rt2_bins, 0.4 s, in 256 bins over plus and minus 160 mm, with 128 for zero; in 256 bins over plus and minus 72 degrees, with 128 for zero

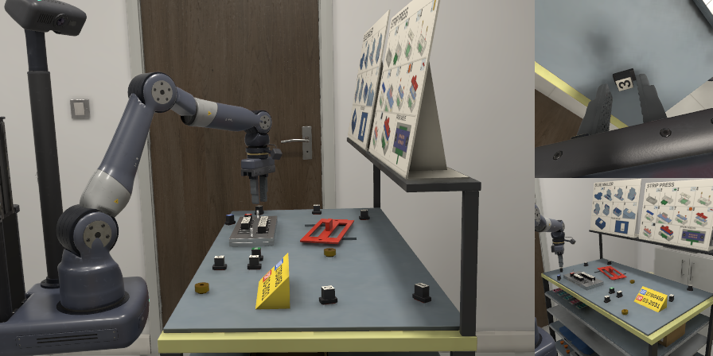R 489 286 57, 0 -1 -100, -64 -77 1, 31. Base. Camera 351 -1225 342, 11 98 -15, 99 -11 -4

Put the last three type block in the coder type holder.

0 128 128 123 128 128 128 184 128 128 128
